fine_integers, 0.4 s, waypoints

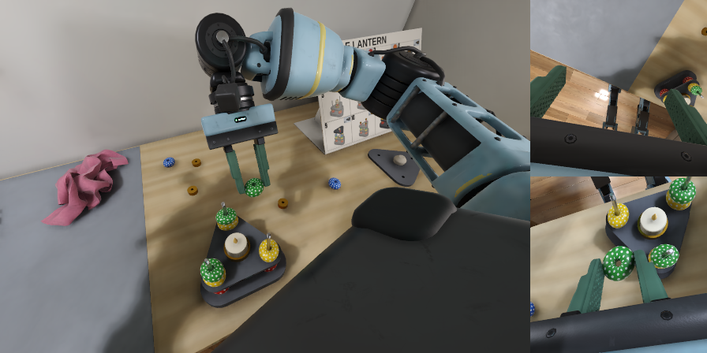R 398 -171 162, -55 16 -82, 29 96 -1, 34. L 515 185 389, 0 0 -100, 0 -100 0, 110. Base. Head -38 48. Camera 206 -48 432, 53 -41 -75, -61 -79 0
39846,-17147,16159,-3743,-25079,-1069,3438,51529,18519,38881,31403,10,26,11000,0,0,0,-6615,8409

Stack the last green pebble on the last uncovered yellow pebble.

35344,-14063,17351,95,-25272,155,2488,51513,18533,38760,31402,16,20,11000,-5,3,0,-6609,8407
